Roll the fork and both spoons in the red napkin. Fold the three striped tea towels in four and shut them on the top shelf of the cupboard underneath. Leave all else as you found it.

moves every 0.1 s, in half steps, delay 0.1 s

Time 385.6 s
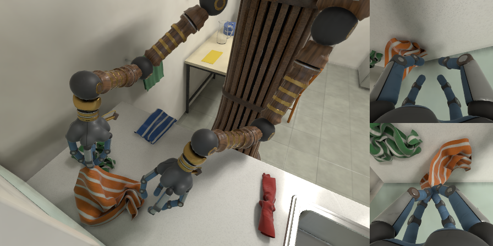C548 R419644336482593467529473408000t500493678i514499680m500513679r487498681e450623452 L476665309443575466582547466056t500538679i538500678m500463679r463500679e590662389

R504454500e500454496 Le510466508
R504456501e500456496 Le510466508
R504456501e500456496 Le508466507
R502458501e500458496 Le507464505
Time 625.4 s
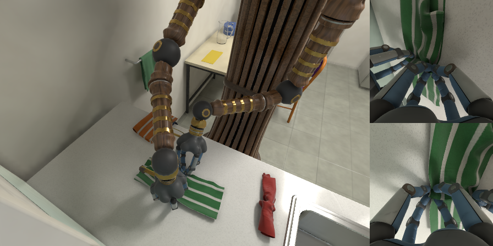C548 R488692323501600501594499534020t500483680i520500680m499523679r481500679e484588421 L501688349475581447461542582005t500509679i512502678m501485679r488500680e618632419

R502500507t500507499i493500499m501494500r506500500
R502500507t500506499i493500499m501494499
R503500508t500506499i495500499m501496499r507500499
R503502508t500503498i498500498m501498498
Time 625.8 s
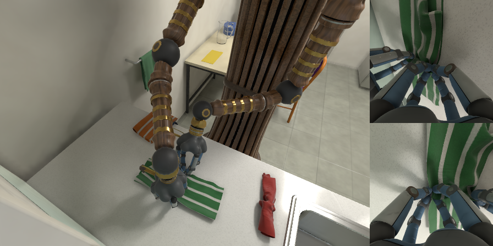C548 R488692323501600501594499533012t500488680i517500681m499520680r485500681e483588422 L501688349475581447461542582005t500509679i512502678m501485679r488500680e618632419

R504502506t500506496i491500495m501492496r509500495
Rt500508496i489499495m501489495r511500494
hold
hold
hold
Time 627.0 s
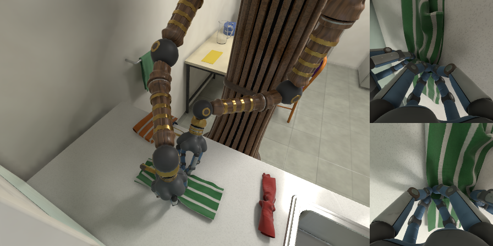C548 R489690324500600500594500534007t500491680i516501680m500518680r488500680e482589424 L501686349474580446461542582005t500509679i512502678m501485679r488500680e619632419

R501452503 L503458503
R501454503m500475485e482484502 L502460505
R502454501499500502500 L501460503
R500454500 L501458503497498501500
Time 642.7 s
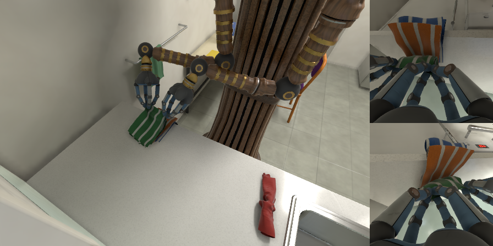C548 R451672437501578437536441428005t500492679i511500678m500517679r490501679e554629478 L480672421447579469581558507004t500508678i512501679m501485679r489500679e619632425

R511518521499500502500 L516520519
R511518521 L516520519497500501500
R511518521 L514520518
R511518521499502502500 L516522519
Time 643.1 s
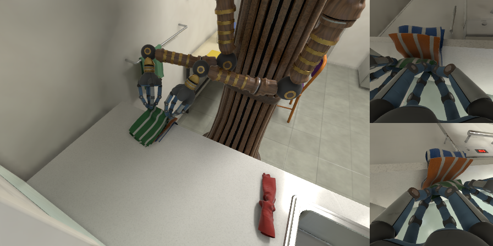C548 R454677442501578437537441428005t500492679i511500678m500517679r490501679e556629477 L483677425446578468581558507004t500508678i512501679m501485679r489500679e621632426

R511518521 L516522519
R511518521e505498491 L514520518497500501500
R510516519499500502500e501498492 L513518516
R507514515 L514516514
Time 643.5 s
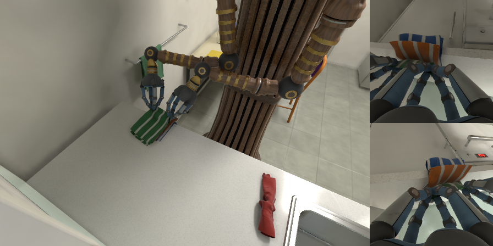C548 R456681446500577436537441428005t500492679i511500678m500517679r490501679e559628476 L485682429446577467580559506004t500508678i512501679m501485679r489500679e623633427

R506508511 L511510511
R505504510500500500500 L508506507
L507504503
hold
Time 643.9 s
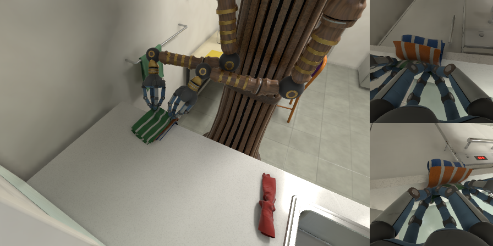C548 R457684448500577436537440429005t500492679i511500678m500517680r490501679e560628475 L486684431446577467580559506004t500508678i512501679m501485679r489500679e624633427

hold
hold
hold
hold
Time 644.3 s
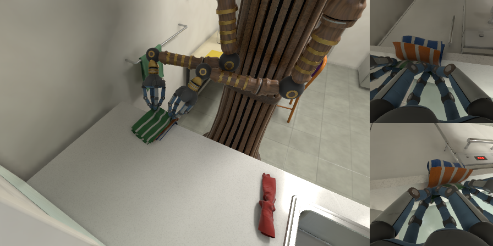C548 R457684448500577436537440429005t500492679i511501678m500517680r490501679e559628475 L486684431446577467580559506004t500508678i512501679m501485679r489500679e625633427

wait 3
Rt500514491i479499487m500476486r521499486 Lt500487491i479499486r522500485
Rt500504495i491499492m500486491r510499492 L504498500t500497496i490499492m499513491r511500491
Rt500486500i510500498m500504497r490499498 Lt500514500i509499498m499494497r491500498
Rt500478500i521500500m500515499r478499500 Lt500522501i520499500m499483499r479500500
Rt500478501i523500502m500519501r475499501 Lt500519501i522498501m499480501r476499501
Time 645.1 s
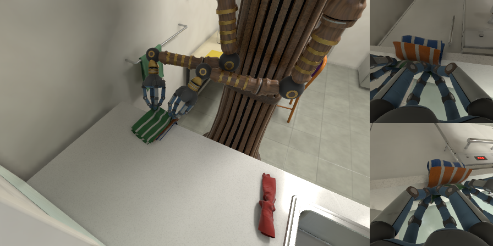C548 R457684448500577436537440429007t500491678i512500678m500517679r489501678e559628475 L486684431446577467581559506005t500509677i513501678m501485679r488501678e625633427

Rt500485501i517500503r482500502 Lt500515501r482499502
Ri507500501m500507501r492500501 Lt500507501i508500501m500493501r492500501
Rm500501500 Li502500501r499500501
hold
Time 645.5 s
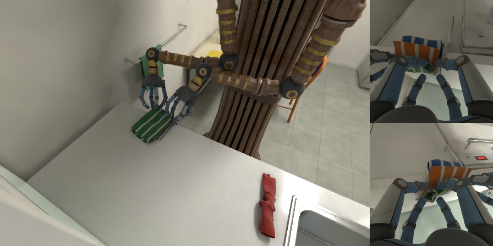C548 R457684448500577436537441428048t500467679i534500679m500535679r466500678e559628475 L486684431446577467581559506047t500532678i534500678m500466679r466500679e625633427

Lm500501500
R502498501 Li499500500
L504498500
hold
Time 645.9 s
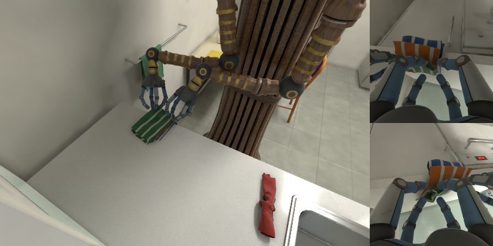C548 R457684448500577436537441429048t500467679i534500678m500534679r466500678e559628475 L486684431446577467581559506048t500534679i534500679m500466679r466500679e625633427

R502498501
hold
R502496501
L504496500
hold
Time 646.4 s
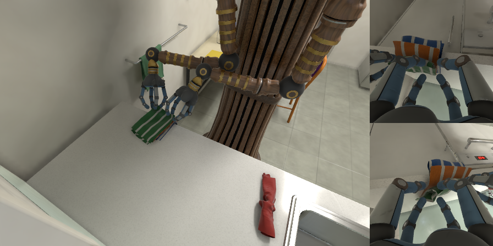C548 R457683448500577436537441429048t500467679i534500678m500534679r466500678e559628475 L486684431446577467581559506048t500534679i534500679m500466679r466500679e625633427

R502498501
hold
R502498501
R502498501
L504498500
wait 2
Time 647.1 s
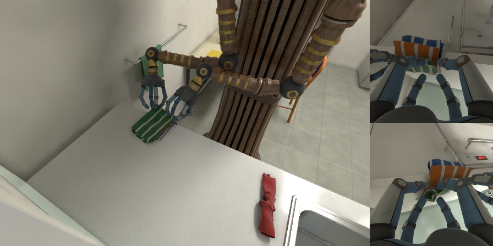C548 R456683448500577436537441429048t500467679i534500678m500534679r466500678e559628475 L487683431446577467581559506048t500534679i534500679m500466679r466500679e625633428

hold
R502498501
hold
R503498499
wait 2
L504498500
R502498505 L510498502
R500496511 L516498502
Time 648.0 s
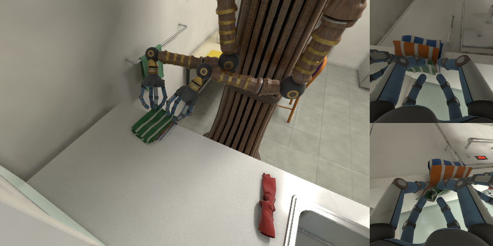C548 R456683448500577436537441429048t500467679i534500678m500534679r466500678e559628476 L487683431446577467581559506048t500534679i534500679m500466679r466500679e626633428

R498496516 L524496505
R496496522 L528494504
R495496524 L527492502
R492494521 L527492497
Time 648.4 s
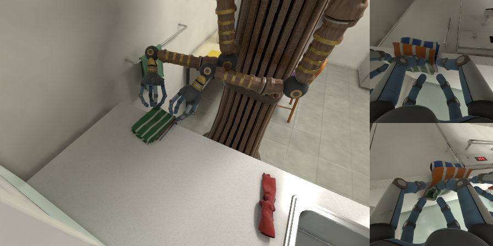C548 R455683452500577436537441429048t500467679i534500678m500534679r466500678e557628476 L492683431446577467581559506048t500534679i534500679m500466679r466500679e630633429

R488492515 L527490491
R485490511 L527488487
R485490511 L522484487
R485488511 L518482487
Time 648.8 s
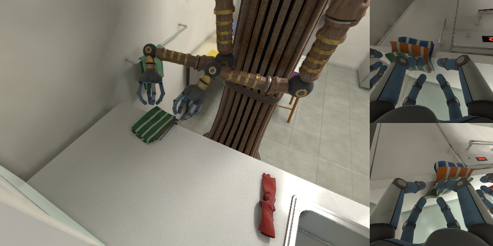C548 R452681455500577436537441429048t500467679i534500678m500534679r466500678e554630479 L497680429446577467581559506048t500534679i534500679m500466679r466500679e636632430

R489486511 L512478490
R493482512 L505472491
R496480511 L504472491
R498480512 L502472490
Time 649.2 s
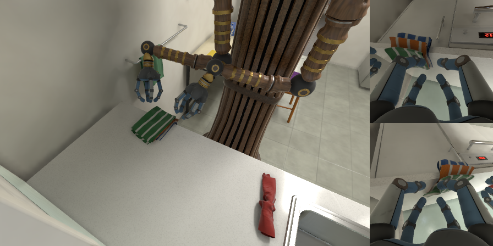C548 R449678458500577436537441428048t500467679i534500678m500534679r466500678e551630481 L499675427446577467581559506048t500534679i534500679m500466679r466500679e639632431

R500480511 L504476491
R501482509 L503478493
R500488506 L501484496
R500492504e496502511 L501488496
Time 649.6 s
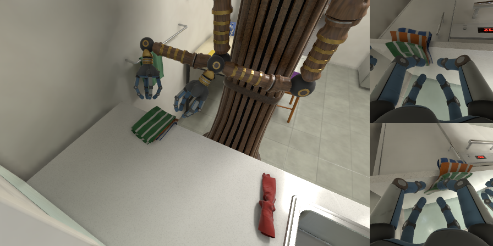C548 R448675460500577436537441428048t500467679i534500678m500534679r466500678e549631482 L499671425446577467581559506048t500534679i534500679m500466679r466500679e638632431

Re498500510 L503494499
hold
hold
hold
hold
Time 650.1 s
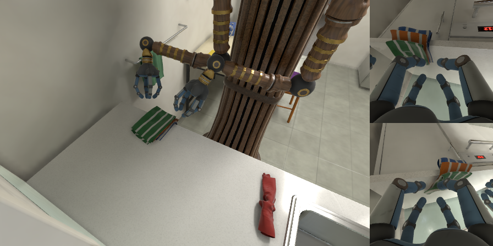C548 R448674460500577436537441429048t500467679i534500678m500534679r466500678e549631483 L499670425446577467581559506048t500534679i534500679m500466679r466500679e638632431

L511486487498498499500
L523472473496498499500
L533460457495496496500
L542450445496494494500
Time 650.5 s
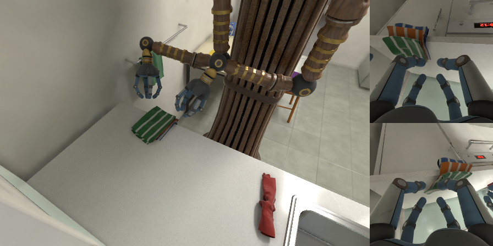C548 R448674460500577436537441429048t500467679i534500678m500534679r466500678e549631483 L502666421447577465581558506048t500534679i534500679m500466679r467500679e640632431

L544446440495494496500
R502498501 L545446438493494495500
L546446441494492493500
L544444440494492493500
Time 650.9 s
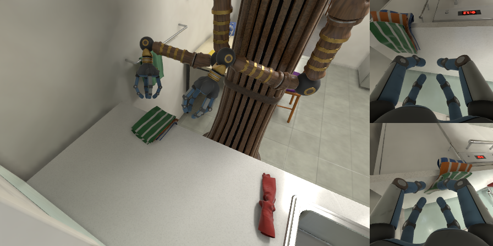C548 R448674460500577436537441429048t500467679i534500678m500534679r466500678e549631483 L511654408452578460583555507048t500534679i534500679m500466679r467500679e644631433

L544444440494492493500
L544446440491492495500
L544446440491494495500
L545446438494494493500
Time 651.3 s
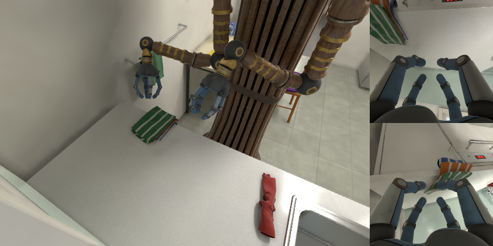C548 R448674460500577436537441429048t500467679i534500678m500534679r466500678e549631483 L520644396456578455585552509048t500534679i534500679m500466679r467500679e645631433

L545444438494492493500
L544444440494492493500
L544446442494492493500
L544446442493492495500
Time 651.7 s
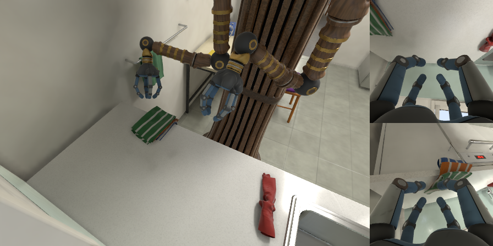C548 R448674460500577436537441429048t500467679i534500678m500534679r466500678e549631483 L530631381463578450587548511048t500534679i534500679m500466679r467500679e644631433

L540452447493494495500
L534460455493494495500
L525470469
L516480480497498497500
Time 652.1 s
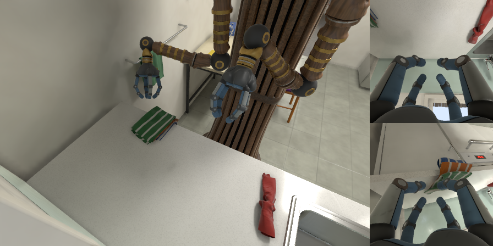C548 R448674460500577436537441429048t500467679i534500678m500534679r466500678e549631483 L538621370467577445588546512048t500534679i534500679m500466679r467500679e640632431

L510490491
L505496498
hold
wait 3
R503498499
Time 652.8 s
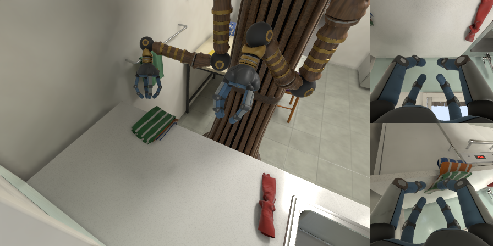C548 R448674460500577436537441429048t500467679i534500678m500534679r466500678e549631483 L540619368469577444589545512048t500534679i534500679m500466679r467500679e638632430

R505500498501500498500
R506500496503500497500
R504500495e501502509
R505502493503500497500e502502511
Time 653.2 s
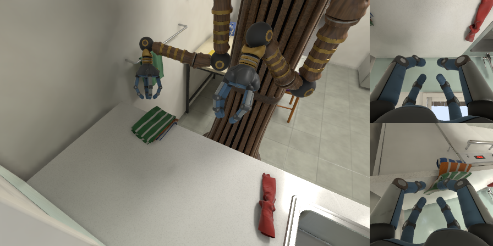C548 R449674460501578437536441428048t500467679i534500678m500534679r466500678e549631483 L540619368469577444589545512048t500534679i534500679m500466679r467500679e638632430

R507502494505500498500e503500510
R507502492506500496500e503500508 L502498501
R508502490506502496500e503500510
R506502489508502497500e503502510
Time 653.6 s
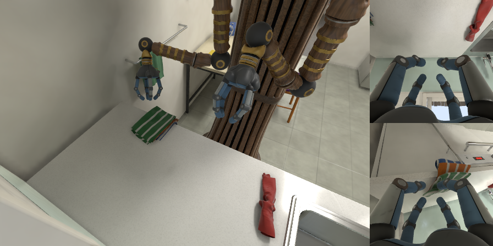C548 R450675458503580440534443425048t500467679i534500678m500534679r466500678e550631485 L540619368469577444588545512048t500534679i534500679m500466679r467500679e638632430

R507500488508500497500e502502511
R508500486508500497500e499500513
R508502486510502497500e501500513
R508502486510502497500e501502513
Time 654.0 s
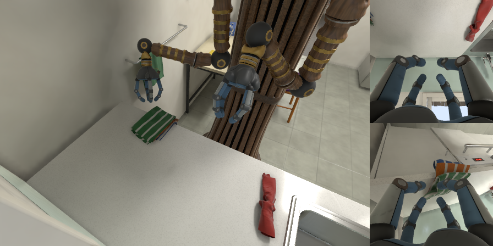C548 R451676455505583445532447422048t500467679i534500678m500534679r466500678e550631488 L540619368469577444589545512048t500534679i534500679m500466679r467500679e638632430

R510500485510502497500e499502513
R508500484510502495500e499500515
R508500484510502497500e496500516
R506500483511502498500e496500516
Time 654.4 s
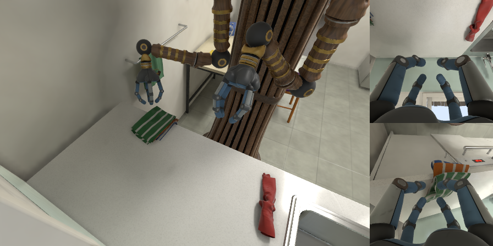C548 R452677452506587451530451418048t500467679i534500678m500534679r466500678e550631491 L540619368469577444588545512048t500534679i534500679m500466679r467500679e638632430

R507498481511502500500e497502514
R507498481511502500500e497502514
R508498479511502500500e494502515
R506496479510504502500e494500515
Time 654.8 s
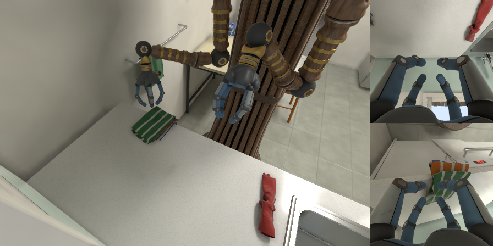C548 R453677448506591459528459413048t500467679i534500678m500534679r466500678e550632494 L540619368469577444589545512048t500534679i534500679m500466679r467500679e638632430

R506496479510504502500e494500515
R509494478510504502500e492500514
R509494478510504502500e493500512
R507494477507504503500e493502512
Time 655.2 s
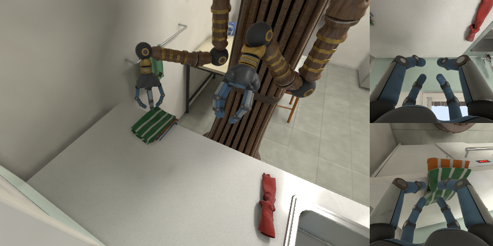C548 R454676443504594467525467409048t500467679i534500678m500534679r466500678e549632497 L540619368469577444588545512048t500534679i534500679m500466679r467500679e638632430

R507492477507504505500e491502512
R507492477507504505500e491500512
R507492475507504505500e490500509
R507492475507504505500e490500509
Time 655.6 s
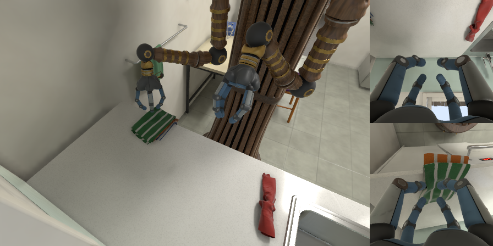C548 R455675438500596472523473407048t500467679i534500678m500534679r466500678e547632500 L540619368469577444588545512048t500534679i534500679m500466679r467500679e638632430

R507490477507502505500e488500508
R507490477504502506500e491500507
R507490477504504506500e491502507
R509490478502504505500e492502505
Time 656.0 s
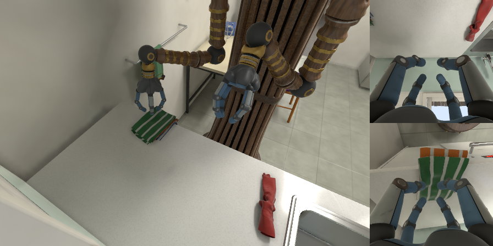C548 R456674433496597477522478405048t500467679i534500678m500534679r466500678e545632502 L540619368469577444589545512048t500534679i534500679m500466679r467500679e638632430

R508488479502504505500e492500505
R508490479502504505500e492500505
R508490479502502505500e492500503
R507492481500502504500e493500502
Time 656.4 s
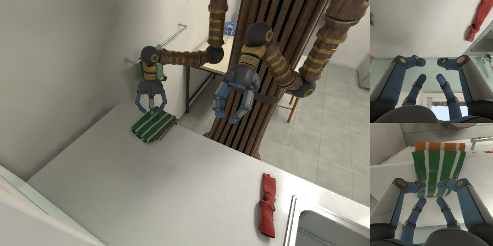C548 R457672429492597479520481404048t500467679i534500678m500534679r466500678e543632503 L540619368469577444588545512048t500534679i534500679m500466679r467500679e638632430

R508492484500502504500e493500502
R508492486500502504500e493502502
R507492488501502503500e493500502
R506494489501502503500e494500500
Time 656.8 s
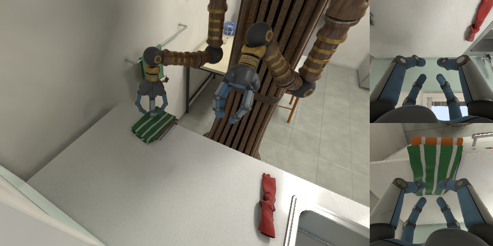C548 R458670425488597480519482403048t500467679i534500678m500534679r466500678e542632504 L540619368469577444588545512048t500534679i534500679m500466679r467500679e638632430

R505494491e496500500
R505496493499500502500
R504496495
hold
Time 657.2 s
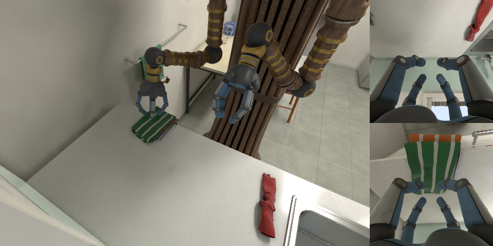C548 R459669422487597480518483403048t500467679i534500678m500534679r466500678e541632504 L540619368469577444588545512048t500534679i534500679m500466679r467500679e638632430

hold
R504498501499500502500t500501500
R509498504494500504500t500502499i498500499m500497499r502500499
R519498507489498506500t500506497i493500497m500492497r507500497
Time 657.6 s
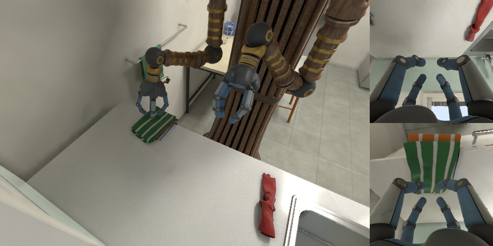C548 R459669422486597479519482403048t500467679i534500678m500534679r466500678e541632504 L540619368469577444589545512048t500534679i534500679m500466679r467500679e638632430

R530498511482496513500t500499500i499500500m500499500r501500500
R537500516477494515500t500498501i501500501
R540500518475492516500i503500502
R541498516474492518500r499500501
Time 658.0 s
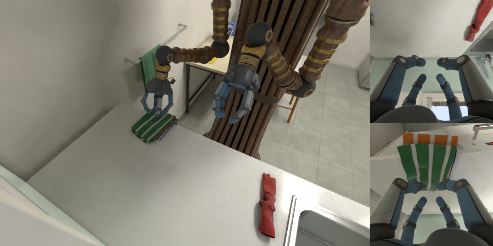C548 R464669424480593468523473407043t500468678i531500678m500531678r468500678e552630515 L540619368469577444589545512048t500534679i534500679m500466679r467500679e638632430

R542498514474494518500
R541500516473494515500
R541504522473498513500
R542506529473502509500
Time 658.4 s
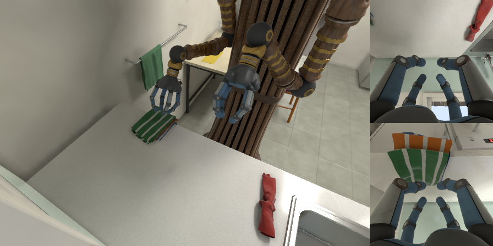C548 R473669427471580448532457416046t500467679i533500679m500532678r467500679e568621532 L540619368469577444588545512048t500534679i534500679m500466679r467500679e638632430

R543508538473508503500
R544512547474512496500
R545514549472514494500
R546514548472514494500
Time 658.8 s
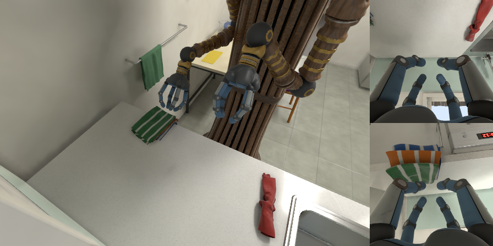C548 R482670435466569436527442423046t500467679i533500679m500532678r467500679e582609546 L540619368469577444588545512048t500534679i534500679m500466679r467500679e638632430

R546514548474516496500
R542514546474516494500
R537518538476514491500
R526522527477514487500
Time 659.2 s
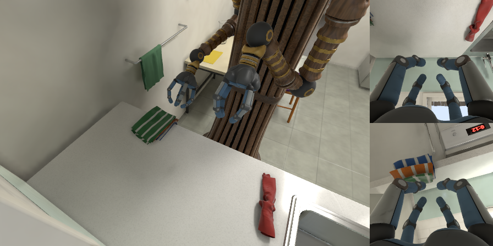C548 R492673445462558428515427434046t500467679i533500679m500532678r467500679e587595561 L540619368469577444588545512048t500534679i534500679m500466679r467500679e638632430

R517526517480514484500
R512530509484514481500
R509530504484514479500
R511530504483514478500
